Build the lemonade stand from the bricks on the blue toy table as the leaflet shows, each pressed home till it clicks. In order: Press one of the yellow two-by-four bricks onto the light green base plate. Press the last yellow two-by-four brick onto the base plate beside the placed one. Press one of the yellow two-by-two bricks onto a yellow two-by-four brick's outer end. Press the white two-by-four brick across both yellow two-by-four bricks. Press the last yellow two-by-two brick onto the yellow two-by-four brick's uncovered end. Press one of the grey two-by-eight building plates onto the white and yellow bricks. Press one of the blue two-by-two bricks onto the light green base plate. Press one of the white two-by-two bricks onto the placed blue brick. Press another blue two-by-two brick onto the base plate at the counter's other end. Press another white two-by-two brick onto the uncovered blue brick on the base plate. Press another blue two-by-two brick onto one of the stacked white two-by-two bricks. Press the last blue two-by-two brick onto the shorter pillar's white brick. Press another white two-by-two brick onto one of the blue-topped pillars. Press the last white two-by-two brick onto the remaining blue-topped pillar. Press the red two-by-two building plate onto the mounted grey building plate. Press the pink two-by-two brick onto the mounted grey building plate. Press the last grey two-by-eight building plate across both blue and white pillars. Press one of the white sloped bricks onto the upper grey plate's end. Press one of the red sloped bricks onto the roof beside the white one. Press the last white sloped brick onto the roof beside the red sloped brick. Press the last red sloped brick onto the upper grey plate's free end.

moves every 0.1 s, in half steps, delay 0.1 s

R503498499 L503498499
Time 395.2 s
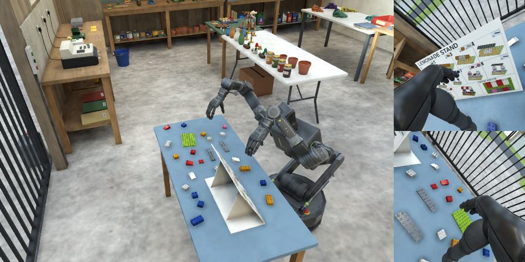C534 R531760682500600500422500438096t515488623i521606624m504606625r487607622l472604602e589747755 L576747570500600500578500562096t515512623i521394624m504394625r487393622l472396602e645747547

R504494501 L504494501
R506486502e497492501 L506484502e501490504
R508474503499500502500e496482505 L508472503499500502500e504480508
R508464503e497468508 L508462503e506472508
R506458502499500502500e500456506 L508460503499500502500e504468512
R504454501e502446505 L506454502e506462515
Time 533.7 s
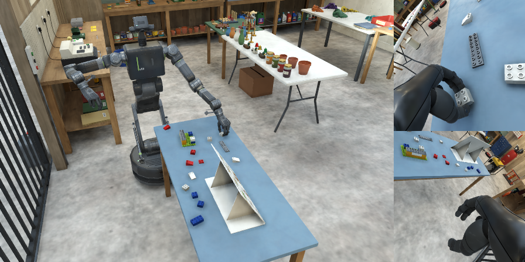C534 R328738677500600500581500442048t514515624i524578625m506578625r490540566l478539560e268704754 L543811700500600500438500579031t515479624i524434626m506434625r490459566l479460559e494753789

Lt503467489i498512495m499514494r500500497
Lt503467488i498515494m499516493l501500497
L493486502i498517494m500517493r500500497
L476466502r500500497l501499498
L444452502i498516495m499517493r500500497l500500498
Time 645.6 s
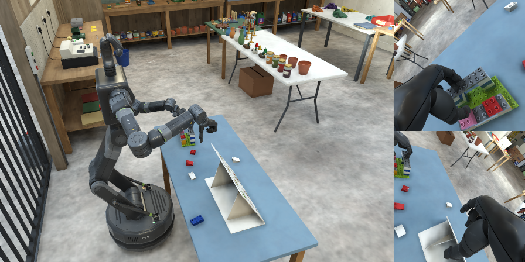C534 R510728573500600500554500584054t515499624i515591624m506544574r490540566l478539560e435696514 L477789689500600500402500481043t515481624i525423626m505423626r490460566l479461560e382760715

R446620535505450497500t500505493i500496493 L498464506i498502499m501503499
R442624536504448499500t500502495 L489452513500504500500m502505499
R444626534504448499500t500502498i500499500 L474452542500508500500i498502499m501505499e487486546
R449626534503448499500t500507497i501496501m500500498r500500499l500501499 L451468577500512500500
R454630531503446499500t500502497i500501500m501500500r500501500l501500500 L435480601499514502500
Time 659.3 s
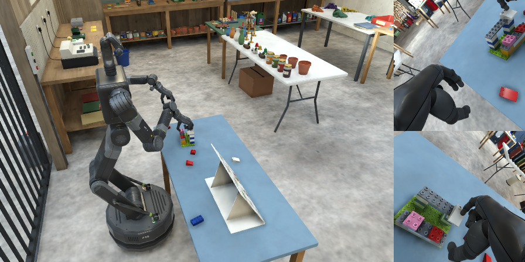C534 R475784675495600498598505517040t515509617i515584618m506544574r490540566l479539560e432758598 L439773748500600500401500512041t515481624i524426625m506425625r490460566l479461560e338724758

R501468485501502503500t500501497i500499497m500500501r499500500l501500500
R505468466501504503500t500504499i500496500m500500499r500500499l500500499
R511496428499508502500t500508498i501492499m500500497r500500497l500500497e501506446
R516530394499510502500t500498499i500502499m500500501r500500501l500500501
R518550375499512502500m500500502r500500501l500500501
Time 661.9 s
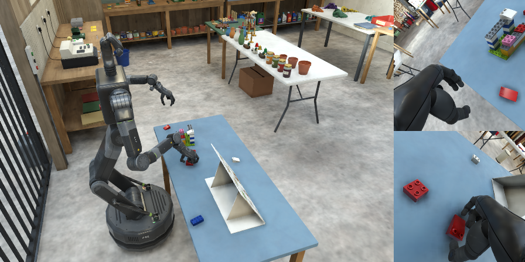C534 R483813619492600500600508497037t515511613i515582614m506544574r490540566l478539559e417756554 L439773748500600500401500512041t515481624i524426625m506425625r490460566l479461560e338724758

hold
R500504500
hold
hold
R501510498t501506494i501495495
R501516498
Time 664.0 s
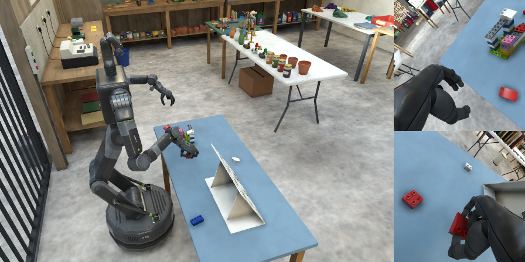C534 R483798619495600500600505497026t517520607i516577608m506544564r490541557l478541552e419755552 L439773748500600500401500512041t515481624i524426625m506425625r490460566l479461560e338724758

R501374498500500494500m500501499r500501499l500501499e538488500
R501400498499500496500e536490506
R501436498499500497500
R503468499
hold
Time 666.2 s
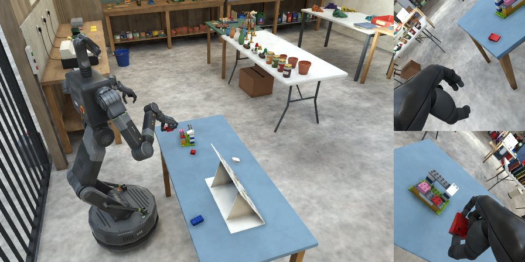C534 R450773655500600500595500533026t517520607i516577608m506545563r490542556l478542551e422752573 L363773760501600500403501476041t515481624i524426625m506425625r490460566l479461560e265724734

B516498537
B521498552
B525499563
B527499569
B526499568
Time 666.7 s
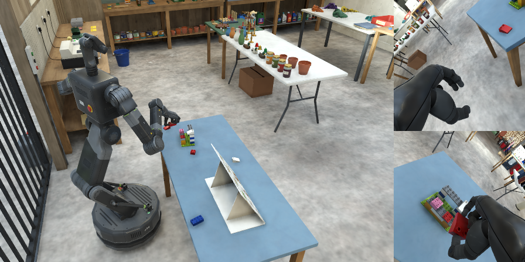C534 R454773675500600500589500546026t517520607i516577608m506545563r490542556l478542551e437752590 L352773766500600500408500462041t515481624i524426625m506425625r490460566l479461560e259724726

B524498563
B521498553
B516499540
B509500522
hold
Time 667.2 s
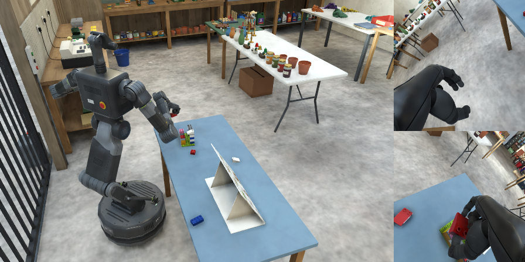C534 R453773704500600500577500563026t517520607i516577608m506545563r490542556l478542551e454752617 L335773772500600500418500443041t515481624i524426625m506425625r490460566l479461560e251724713

hold
hold
hold
hold
hold
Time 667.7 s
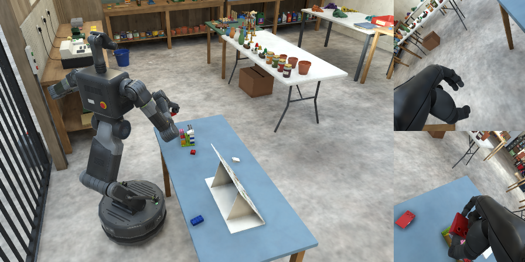C534 R452773705500600500577500564026t517520607i516577608m506545563r490542556l478542551e455752619 L333773772500600500418500442041t515481624i524426625m506425625r490460566l479461560e251724712

R515494505500484500500
R527488510500466500500
R543486515500448500500
R554492518499438503500
R560496521499434503500
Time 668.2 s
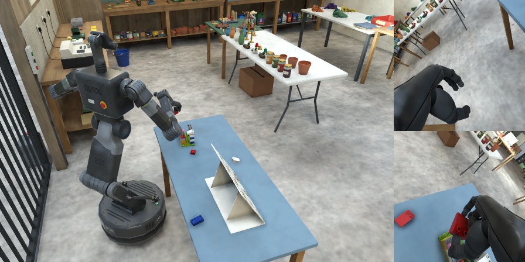C534 R456771707500600499562500579026t517520607i516577608m506545563r490542556l478542551e462747616 L333773772500600500418500442041t515481624i524426625m506425625r490460566l479461560e251724712

R561498523501432502500
R560498521501432502500
R562498520501432502500
R562498515501432502500
R564498507501432502500
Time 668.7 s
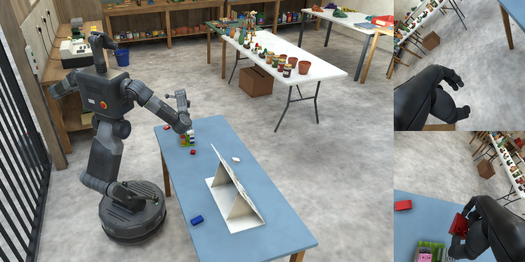C534 R471771713500600498508502600026t517520607i517577608m506545563r490542556l478542551e476732612 L333773772500600500418500442041t515481624i524426625m506425625r490460566l479461560e251724712

R559498490501432502500
R550498474501432502500
R533498456501432502500
R518498443500432500500
R505498437500430500500
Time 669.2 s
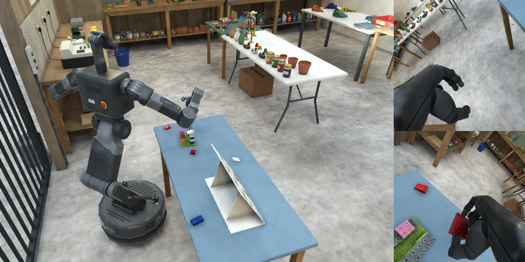C534 R484771709500600498451501587026t517520607i517577608m506545563r490542556l478542551e482724615 L333773772500600500418500442041t515481624i524426625m506425625r490460566l479461560e251724712

R498502439500432500500
R493508439498432501500
R493516439497432499500
R494524446497432499500
R494534453497432499500
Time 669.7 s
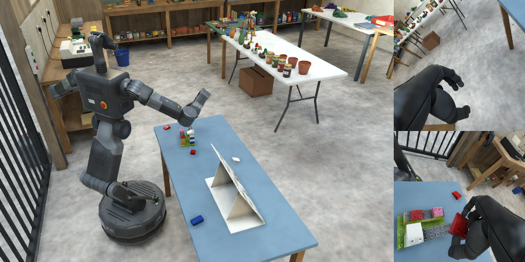C534 R484772693501600499411501545026t517520607i517577608m506545563r490542556l478542551e483721614 L333773772500600500418500442041t515481624i524426625m506425625r490460566l479461560e251724712

R494546465497432499500
R498552476497436499500
R499550487500448500500
R499542494500462500500
R499524498500480500500
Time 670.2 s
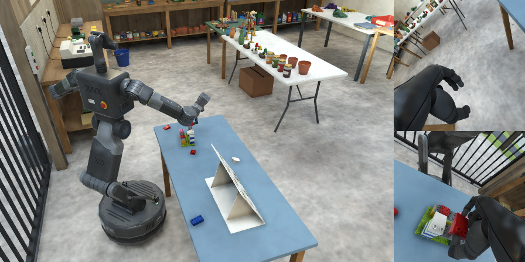C534 R483783685502600499400502492026t517520607i517577608m506545563r490542556l478542551e482725621 L333773772500600500418500442041t515481624i524426625m506425625r490460566l479461560e251724712

hold
R500500500
R500500500499500498500
hold
R500498500
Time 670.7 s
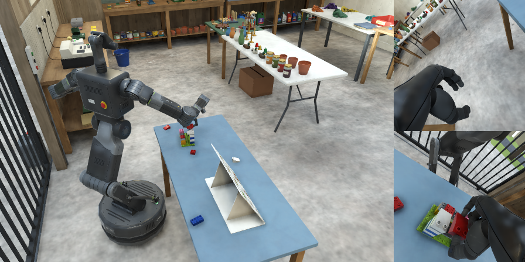C534 R483787685502600499402502483026t517520607i517577608m506545563r490542556l478542551e482726623 L333773772500600500418500442041t515481624i524426625m506425625r490460566l479461560e251724712

R498504501498500501500
R497518502
R497526502497500502500
R497522499
R499514498t500514497i502483493r499501499
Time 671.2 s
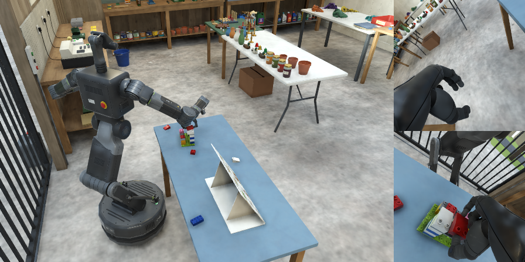C534 R483791685501600497402501483026t517520607i517577608m506545563r490542556l478542551e481727625 L333773772500600500418500442041t515481624i524426625m506425625r490460566l479461560e251724712

R500510496
R501508497
R502506499
R500506500
hold
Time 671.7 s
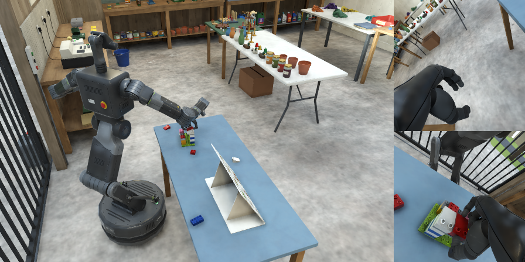C534 R483793685501600497402501483027t516519607i516576607m506545563r489543556l478542551e480728625 L333773772500600500418500442041t515481624i524426625m506425625r490460566l479461560e251724712

R500502500
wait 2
R501500502501498502500t500508498i501491497
Rt500499500i500499500
R501498502t499499500i500501500
R500496500t499498501i500502500
R500490500t499498501i499502501
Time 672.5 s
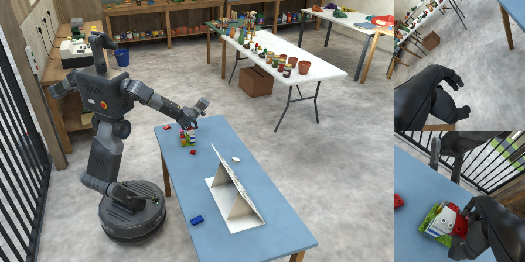C534 R483793685501600497402500482028t516517607i516576607m506545563r489543556l478542551e480728626 L333773772500600500418500442041t515481624i524426625m506425625r490460566l479461560e251724712

R500478500t499497502i499503502
R500460500t499492509i499508511m500499504r500499504l500499503
R507446501t500490514i500508515m500499506r500499503
R532448504502502496500t500491512i500505511m500500506r500498506l501498506
R558458508503502494500i500503505m500500506r500499504l501499503
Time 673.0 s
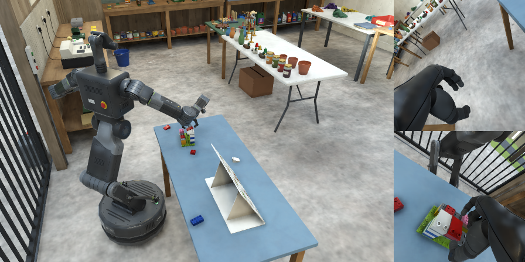C534 R483786685501600498402501482041t515509617i515586619m506544566r490542558l478541553e482726624 L333773772500600500418500442041t515481624i524426625m506425625r490460566l479461560e251724712

R565476509503502494500m500500505l500500503
R552490507504500495500m500500504r500500502l500500502
R532498503m500500502
Rr500500502
Rr500500502l501500501
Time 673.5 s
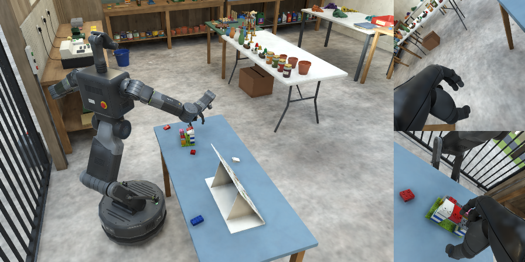C534 R496780687505600501402505483047t515504623i515589624m506544574r490541563l478540558e484722628 L333773772500600500418500442041t515481624i524426625m506425625r490460566l479461560e251724712

hold
Rr500500502
R500500500l500499501
hold
R500504500
R501508502
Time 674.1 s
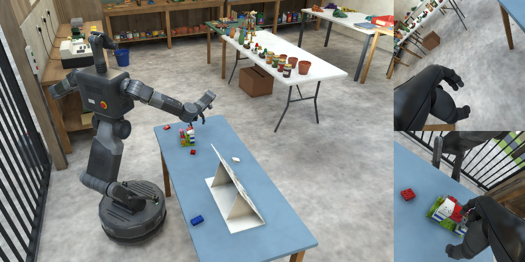C534 R496780687505600501402505483047t515504623i515589624m506544574r490540566l478539559e484722628 L333773772500600500418500442041t515481624i524426625m506425625r490460566l479461560e251724712

R498510501500502500500
R498510501
R500510500
R500510500
R500512500501500497500
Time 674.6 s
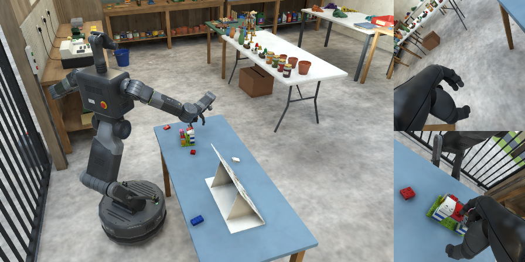C534 R496783687505600501401505484047t515504623i515589624m506544574r490540566l478539560e483723628 L333773772500600500418500442041t515481624i524426625m506425625r490460566l479461560e251724712

R499514498
R501518497500500496500
R501522497i500502500
R502520499500500496500
hold
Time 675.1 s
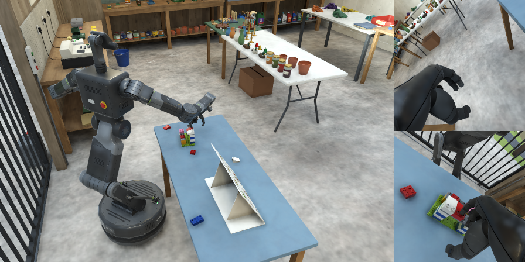C534 R496785687506600501402506484047t515504623i515589624m506544574r490540566l478539560e483724629 L333773772500600500418500442041t515481624i524426625m506425625r490460566l479461560e251724712

hold
R502500499499500498500t500501498i501498496
R500482500500500500500t500505493i501495493
R501472502500500500500t500505493i500495493
R500470500500502500500t500505492i500502502
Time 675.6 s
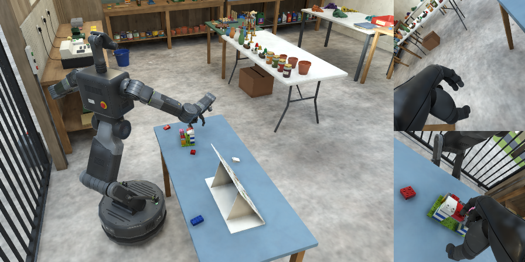C534 R496784687505600501402505483043t515506621i516586619m506544574r490540566l478539560e483724628 L333773772500600500418500442041t515481624i524426625m506425625r490460566l479461560e251724712

R500468500500512500500t500506499i500495499r500500499
R500466500502526499500t500501498i500497496
R507474496502544499500t500504499i500495499
R513486495500556500500t501510496i501492500m500500497r500500497l501501498
R517494493500564500500t500501500i500500499m500499500r501500500l501500500
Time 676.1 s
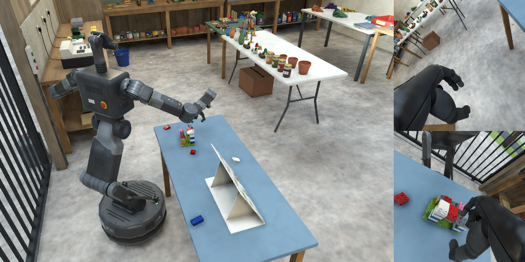C534 R496777687506600500400506500035t515513614i515581616m506544574r490540566l478539560e484721624 L333773772500600500418500442041t515481624i524426625m506425625r490460566l479461560e251724712

R518496495500566500500t500502500i500497497m500500499r500500499l500500499
R517498493500566500500t500505500i501494497m500500497r500500497l500500497e500484443
R519498494500566500500t500495499i500505498m500500501r500500501l500500501
R518498492501566497500
R518498495502566499500m500500503r500500502l500500502
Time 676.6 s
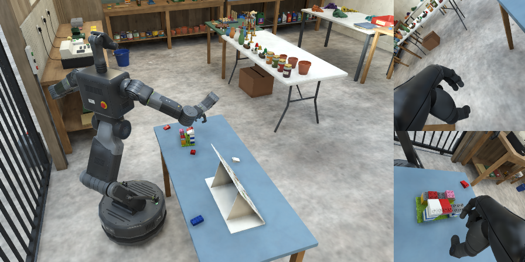C534 R501776685505600496416506554025t516519613i516575613m506543571r490540563l479539557e484719611 L333773772500600500418500442041t515481624i524426625m506425625r490460566l479461560e251724712

R517498493500564500500i499502500r500500501
R518498495500564500500
R518498495499564498500
R518498495500566500500
R518498495500566500500
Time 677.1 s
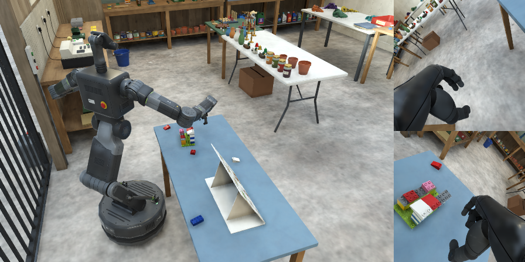C534 R505776683503600494459507591036t516512612i515582613m506543574r490540566l478539559e483713598 L333773772500600500418500442041t515481624i524426625m506425625r490460566l479461560e251724712

R519498494500566500500
R518498495500566500500
R518498495500566500500
R518500495500566500500
R519500494499566498500
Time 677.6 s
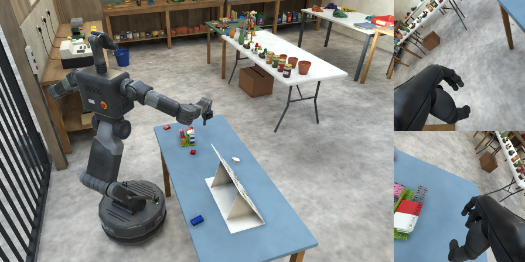C534 R510775682499600493515507599036t516511612i515582613m506543574r490540566l478539559e483703591 L333773772500600500418500442041t515481624i524426625m506425625r490460566l479461560e251724712

R518498495500566500500
R519498494500566500500
R519498494500566500500
R518500492500568500500
R518498495500568500500
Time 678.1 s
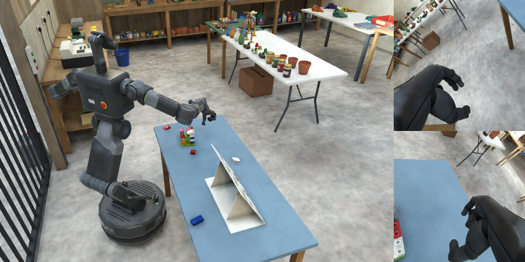C534 R515775680495600495566507575036t516511612i515582613m506543574r490540566l478539559e483704591 L333773772500600500418500442041t515481624i524426625m506425625r490460566l479461560e251724712

R518500495500566500500
R518498495498566501500
R521500493498564501500
R540498486498554501500
R562500476499542498500
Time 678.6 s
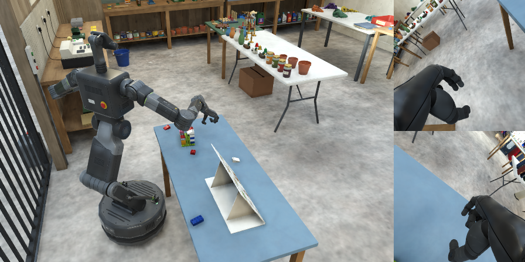C534 R519775678492600498596508526036t516511612i515582613m506543574r490540566l478539559e480716595 L333773772500600500418500442041t515481624i524426625m506425625r490460566l479461560e251724712

R592498464499524498500
R613502452
R621508438e511476499
R611520425
R591534409
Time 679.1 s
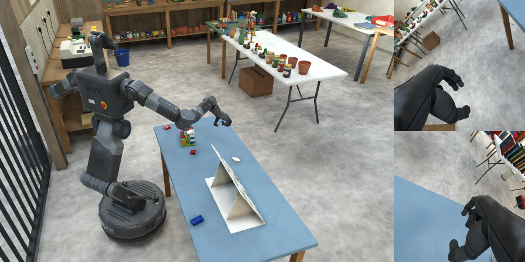C534 R542776668492600499599508507036t516511612i515582613m506543574r490540566l478539559e481716599 L333773772500600500418500442041t515481624i524426625m506425625r490460566l479461560e251724712

R568548397
R544560387
R524568385
R512574387
R508578397
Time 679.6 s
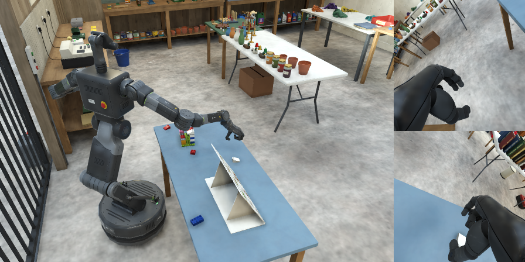C534 R558789642492600499599508507036t516511612i515582613m506543574r490540566l478539559e480714593 L333773772500600500418500442041t515481624i524426625m506425625r490460566l479461560e251724712

R503574425
R502562455
R502536483
R500512496
hold
